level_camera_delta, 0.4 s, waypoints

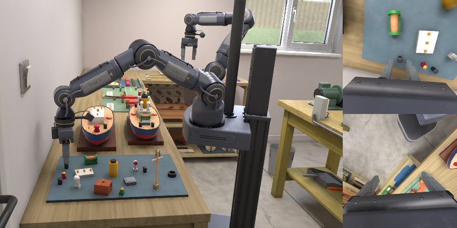R 116 238 2000, 0 100 0, -57 -1 -82, 110. L -347 509 1105, 0 100 -1, 37 -1 -93, 33. Base. Camera 563, 2 28 96, 100 -6 0

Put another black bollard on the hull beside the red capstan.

R500500500 L500527500 B500500500
